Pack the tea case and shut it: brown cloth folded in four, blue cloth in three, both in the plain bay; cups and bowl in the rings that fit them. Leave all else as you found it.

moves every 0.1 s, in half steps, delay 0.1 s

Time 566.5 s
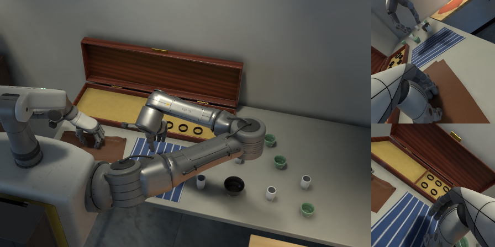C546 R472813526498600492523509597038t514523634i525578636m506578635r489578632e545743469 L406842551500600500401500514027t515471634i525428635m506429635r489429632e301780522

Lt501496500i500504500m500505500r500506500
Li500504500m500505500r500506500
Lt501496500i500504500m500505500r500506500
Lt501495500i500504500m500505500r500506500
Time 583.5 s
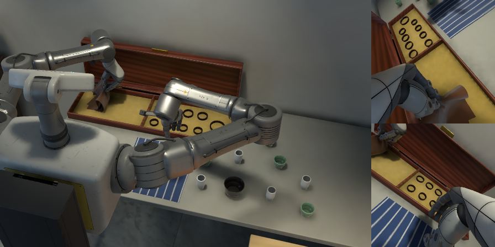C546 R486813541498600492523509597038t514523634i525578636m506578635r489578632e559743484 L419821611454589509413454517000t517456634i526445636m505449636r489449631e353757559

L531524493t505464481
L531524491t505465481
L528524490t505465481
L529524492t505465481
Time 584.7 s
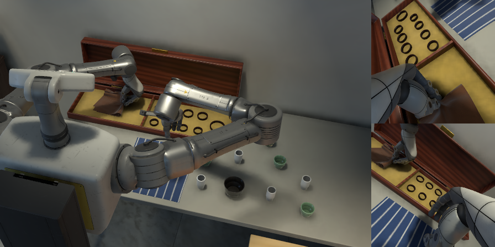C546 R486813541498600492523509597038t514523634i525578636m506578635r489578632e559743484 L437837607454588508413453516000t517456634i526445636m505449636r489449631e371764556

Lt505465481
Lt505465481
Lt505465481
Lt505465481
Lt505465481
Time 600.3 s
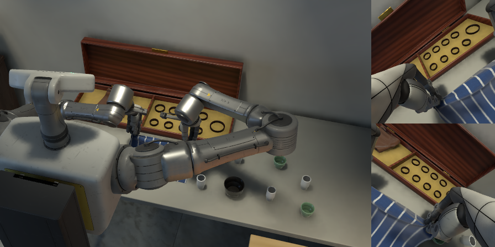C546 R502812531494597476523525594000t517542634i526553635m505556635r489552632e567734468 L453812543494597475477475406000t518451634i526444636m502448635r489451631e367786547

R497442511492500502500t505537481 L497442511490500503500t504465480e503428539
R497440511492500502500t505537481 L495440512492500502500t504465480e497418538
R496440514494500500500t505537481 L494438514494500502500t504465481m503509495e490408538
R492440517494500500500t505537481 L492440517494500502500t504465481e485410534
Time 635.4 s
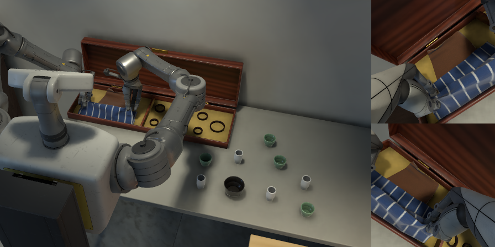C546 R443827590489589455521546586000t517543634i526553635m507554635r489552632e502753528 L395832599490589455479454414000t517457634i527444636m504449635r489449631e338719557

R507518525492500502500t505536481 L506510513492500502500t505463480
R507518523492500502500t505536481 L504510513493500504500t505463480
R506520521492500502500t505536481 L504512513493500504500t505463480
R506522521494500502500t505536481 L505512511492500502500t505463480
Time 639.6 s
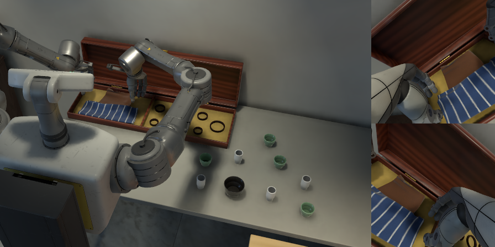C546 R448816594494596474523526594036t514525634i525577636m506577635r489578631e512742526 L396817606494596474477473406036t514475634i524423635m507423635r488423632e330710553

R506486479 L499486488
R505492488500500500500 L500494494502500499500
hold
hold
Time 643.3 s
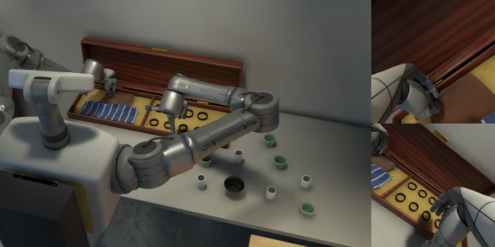C546 R491814554500600500523500597064t512511634i525591636m506592635r488592631e557734488 L418837624500600501476501403007t517462635i524437635m506439634r489436632e347738560

L497512497m500497502
Lm500496502
Lm500495503
hold
Lm500494503
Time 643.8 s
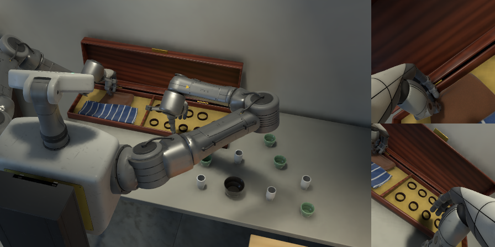C546 R491814554500600500523500597064t512511634i525591636m506592635r488592631e557734488 L418837624500600502476502403007t517462635i524437635m506440634r489436632e347738560

Lm501494503
Lm501493503
R496500501
hold
Lm500492503
R500498500
hold
L497504497m501491503
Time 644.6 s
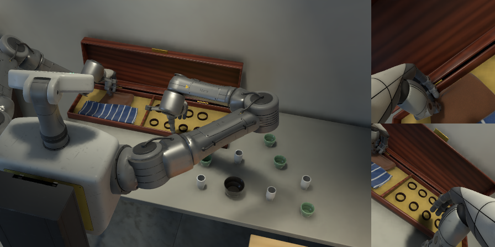C546 R491814554500600500523500597064t512511634i525591636m506592635r488592631e557734488 L418837624500600502476502403007t517462635i524437635m506439635r489436632e347738560

L497488497
L497468497
L496446495
L492436488m500502500
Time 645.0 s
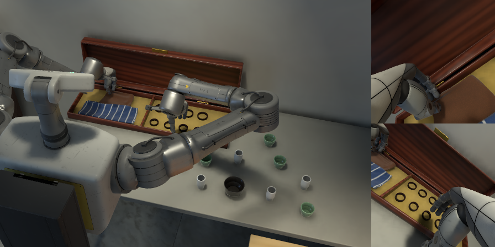C546 R491815554500600500523500597064t512511634i525591636m506592635r488592631e557734488 L418833624500600500477500403012t517462635i524437635m507431638r489436632e346736560

L485438484498500501500m499505498e488446495
L475442478496500501500m499506498
L461444472494500500500
L448452465494500500500
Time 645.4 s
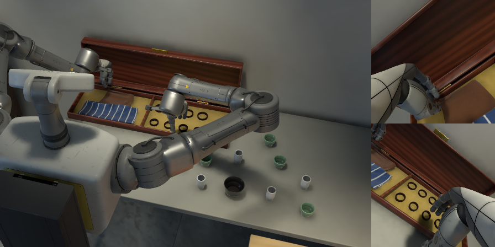C546 R491814554500600500523500597064t512511634i525591636m506592635r488592631e557734488 L413819619500600498477498403009t517462635i524437635m506436636r489436632e339722558

L443458461494500502500
L444464458494500502500
L446470457494500502500e458464477
L446474457
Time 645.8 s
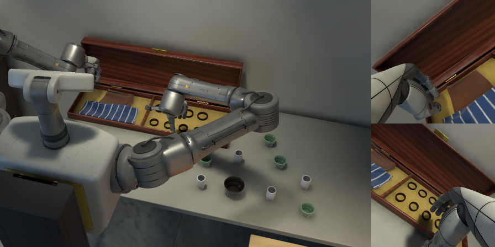C546 R491814554500600500523500597064t512511634i525591636m506592635r488592631e557734488 L403812612500600495477495403009t517462635i524437635m506437636r489436632e329716554

L446476457496500501500
L443480456
L443484456496500501500
L448486457
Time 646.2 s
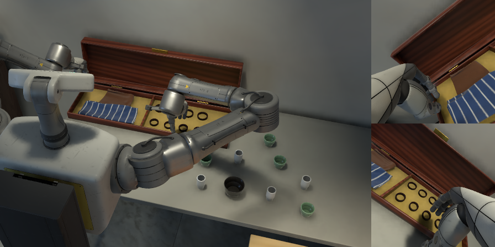C546 R491814554500600500523500597064t512511634i525591636m506592635r488592631e557734488 L391807603499600494477494403009t517462635i524437635m506437636r489436632e318710547

L455490461496500501500e465486473
L463494467e475488478
L472496475
L482498482
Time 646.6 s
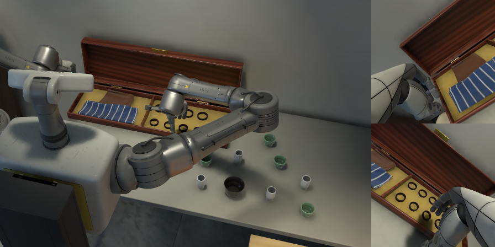C546 R491814554500600500523500597064t512511634i525591636m506592635r488592631e557734488 L382805596499600492477492403009t517462635i524437635m506437636r489436632e308707540

L491500492
hold
hold
hold
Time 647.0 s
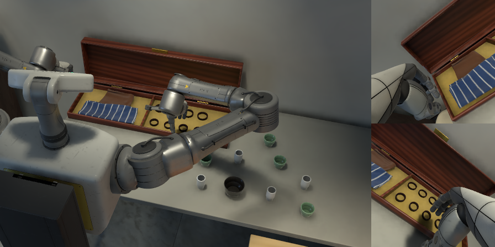C546 R491814554500600500523500597064t512511634i525591636m506592635r488592631e557734488 L381805595499600492477492403009t517462635i524437635m506437636r489436632e306707539

B499496500
B494486500
B487472500
L508494491501500502500 B481459500
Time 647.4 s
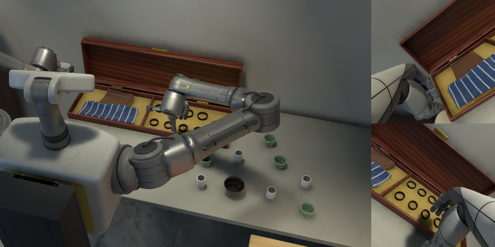C546 R493814553500600499523500597064t512511634i525591636m506592635r488592631e559734487 L383806593499600491477491403009t517462635i524437635m506437636r489436632e308707537

B478451500
B477448500
B478451500
B482459500
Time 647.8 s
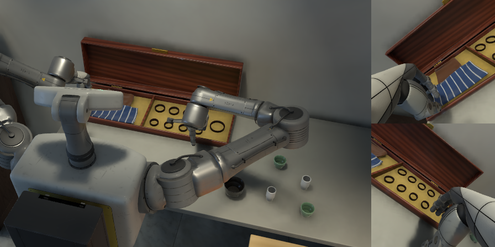C546 R515814535499600500523500597064t512511634i525591636m506592635r488592631e580734470 L405805576498600492477491403009t517462635i524437635m506437636r489436632e330707521

B487471500
B493485500
hold
hold
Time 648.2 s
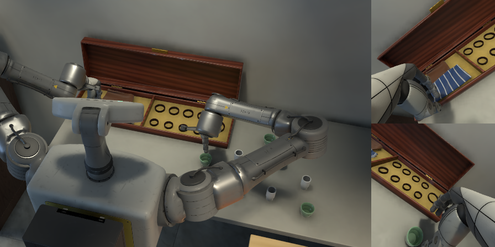C546 R521814530499600500523500597064t512511634i525591636m506592635r488592631e587734465 L411805571498600492477491403009t517462635i524437635m506437636r489436632e337707515

hold
hold
hold
hold
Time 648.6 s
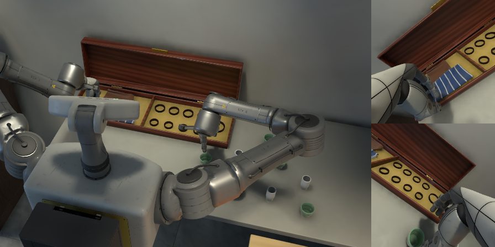C546 R520814531500600500523500597064t512511634i525591636m506592635r488592631e587734465 L410806571498600491477491403009t517462635i524437635m506437636r489436632e336707515

hold
hold
hold
hold
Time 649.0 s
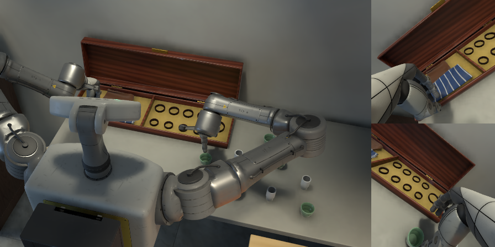C546 R521814531500600500523500597064t512511634i525591636m506592635r488592631e587734465 L411806571498600491477491403009t517462635i524437635m506437636r489436632e336707515

Ri500501500
Rt499496500i500505500m500502500r500497500
Rt498490501i501512501m500508501r499478493
Rt497484500i500514501m500515501r499459474
Rt497483499i500513500m500518500r500456449
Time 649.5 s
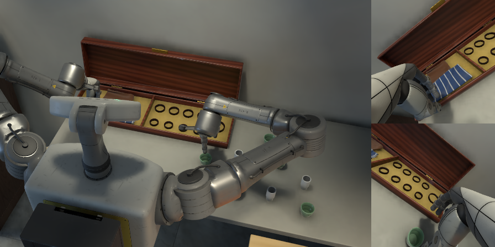C546 R521814531500600500523500597078t511504635i525600637m506596636r488578628e587734465 L411806571498600491477491403009t517462635i524437635m506437636r489436632e336707515

Ri500509498m500513499r503475452
Rm500507499r502492470
Rr500499490
Rr500500494
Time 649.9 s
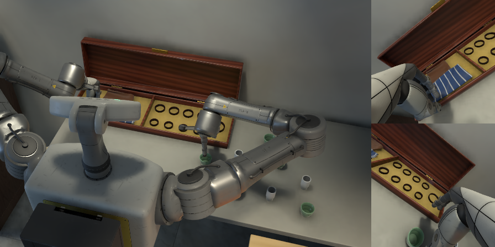C546 R521814531500600500523500597103t509490633i525608636m507612635r489543576e587734465 L411806571498600491477491403009t517462635i524437635m506437636r489436632e336707515

R499500498t500503501i501502500m500497500
R501506498t501507501i501498499m500494500
R501514496t502510501i500494500m500491500
R501522496t502511500i500491500m500490500
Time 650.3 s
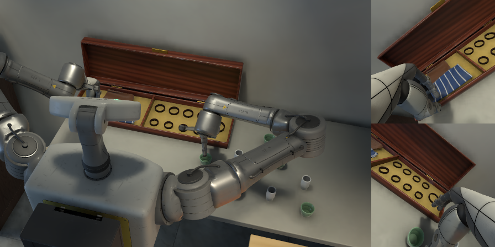C546 R521816530500600500523500597093t510497634i526606636m506607635r489544571e587735465 L411806571498600491477491403009t517462635i524437635m506437636r489436632e336707515

R501528496t502509500i500490500m500489500
R501530496t501509500i500490500m500489500
R500532494t501504500i500491500m500495500
R500532494t501503500i500497500m500495500
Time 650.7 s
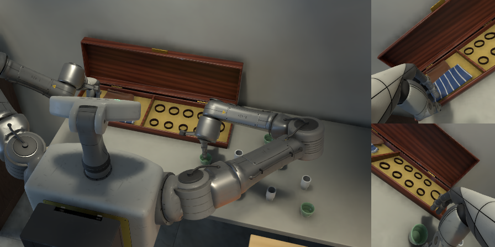C546 R521823530500600500523500597070t511507634i526594636m506594635r489544571e587739465 L411806571498600491477491403009t517462635i524437635m506437636r489436632e336707515

R499532496t500503500i500497500m500496500
R499532498
R499532498t500499500i500501500m501500500
R499532498t500504500i500498500m500498500r500500499
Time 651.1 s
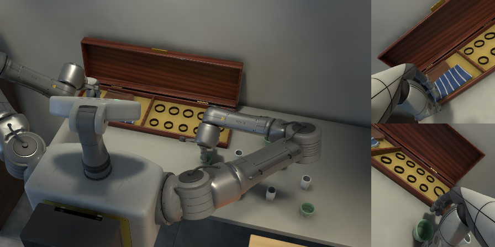C546 R521829530500600500523500597065t512510634i526591636m506591635r489544571e586743466 L411806571498600491477491403009t517462635i524437635m506437636r489436632e336707515

R501532498t500501500i500499500m500499500r500500501
R501526498i500500499r500500501
R499522498i500500499m500501500r500500501
R499516498t500501500
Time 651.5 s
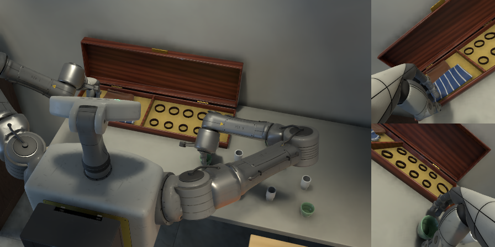C546 R521835530500600500523500597063t512511634i526591635m507590635r489544572e585747466 L411806571498600491477491403009t517462635i524437635m506437636r489436632e336707515

R499510498i500499500
hold
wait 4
R501498498
R501498496
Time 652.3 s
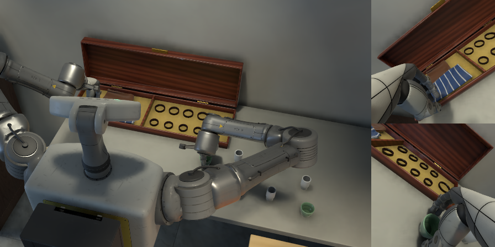C546 R521837530500600500523500597062t512512634i526590635m507591635r489544572e585749466 L411806571498600491477491403009t517462635i524437635m506437636r489436632e336707515

R501498496
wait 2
Ri500499500m500499500
Rt501503500i500495500m500496500
Rt501504500m500495500
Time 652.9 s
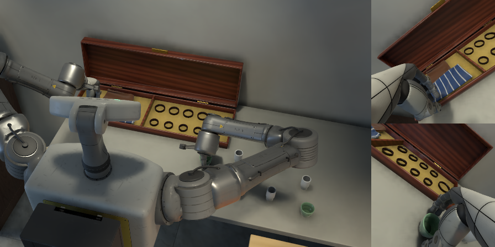C546 R521837529500600500523500597062t512512634i526590635m507590635r489544572e585749466 L411806571498600491477491403009t517462635i524437635m506437636r489436632e336707515

Rt501504500i500495500m500495500
Rt501504500i500495500m500495500
Rt501504500i500495500m500495500
Rt501504500i500496500m500495500
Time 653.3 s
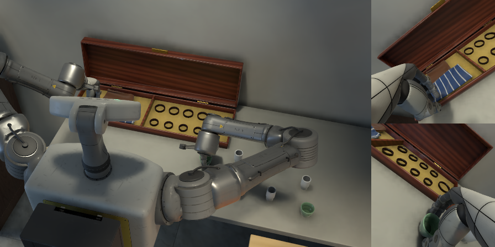C546 R521837529500600500523500597051t513516634i526583635m507584635r489544572e585749466 L411806571498600491477491403009t517462635i524437635m506437636r489436632e336707515

Rt501504500i500496500m500495500
Rt501504500i500496500m500495500
Rt501504500i500496500m500495500
Rt500501500i500501500m500499500
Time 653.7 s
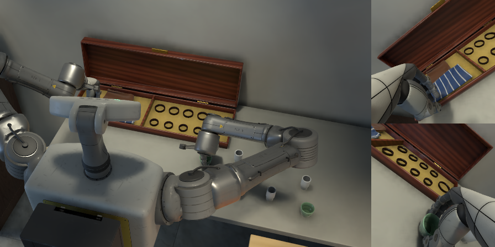C546 R521837529500600500523500597043t513520634i526579635m507579636r489544572e585749466 L411806571498600491477491403009t517462635i524437635m506437636r489436632e336707515

Rt500507499i500498500m500498499r500500498
Rt501513497i499496499m500496498r500500497
Rt501516497i499493499m500493498r500500497
Rt501514498m500493498r500500497
Rt501514498i499492499m500491498r500500497
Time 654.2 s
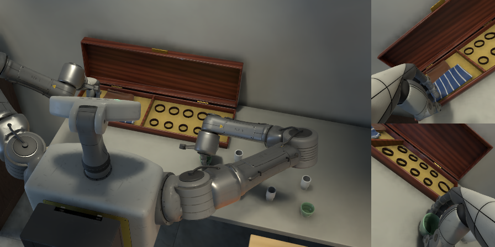C546 R521837529500600500523500597040t514522634i525579635m507579635r489544569e585749466 L411806571498600491477491403009t517462635i524437635m506437636r489436632e336707515

Rt501514498r500500497
Rt501514498m500492498r500500497
Rt501515497r500501497
Rt501515497r500501497
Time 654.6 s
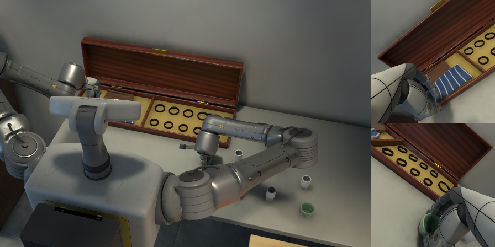C546 R521837529500600500523500597040t514521634i525578635m507578635r489544565e585749466 L411806571498600491477491403009t517462635i524437635m506437636r489436632e336707515

Rt501515497r500501497
Rt501515497r500501497
Rt501515497
Rt500515497r500501499
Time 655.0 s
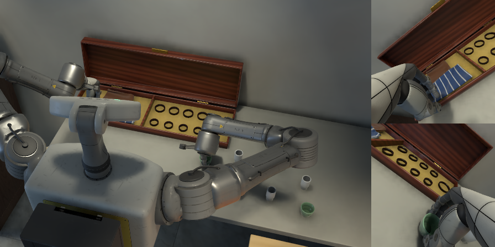C546 R521837529500600500523500597040t514522634i525578636m507578635r489545562e585749466 L411806571498600491477491403009t517462635i524437635m506437636r489436632e336707515

Rt500515497r500501499
Rt500515497
R500486500t500515497
R500470500t500515497
R499458502t500515497
